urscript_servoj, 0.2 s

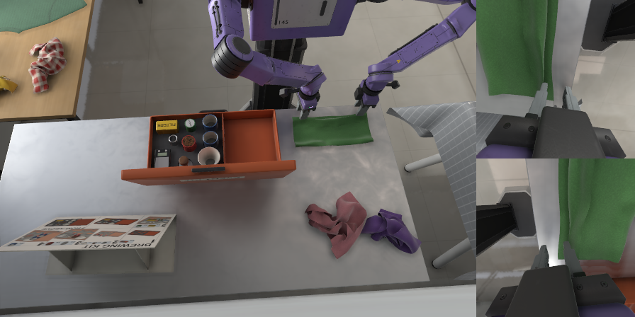R joints 99 4 55 114 -80 -64 29, 303 28 27, 2 1 -100, 99 14 2, 32. L joints 117 67 24 138 -100 -64 -4, 302 257 27, 2 -1 -100, -100 9 -2, 33. Torso joints 836. Base. Camera 958 -258 1111, -40 2 -92, 7 100 -1
servoj([1.7257, 0.0639, 0.9594, 1.9826, -1.3902, -1.1240, 0.5122]) # right
rq_move(169) # right
servoj([2.0488, 1.1619, 0.4140, 2.4090, -1.7381, -1.1192, -0.0632]) # left
rq_move(167) # left
set_torso([0.836])
set_base([0.000, 0.000, 0.0000])

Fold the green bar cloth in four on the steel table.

servoj([1.7467, 0.1113, 0.9740, 1.9375, -1.3118, -1.1351, 0.4305]) # right
rq_move(161) # right
servoj([2.0776, 1.1110, 0.4619, 2.3400, -1.6000, -1.1113, -0.1144]) # left
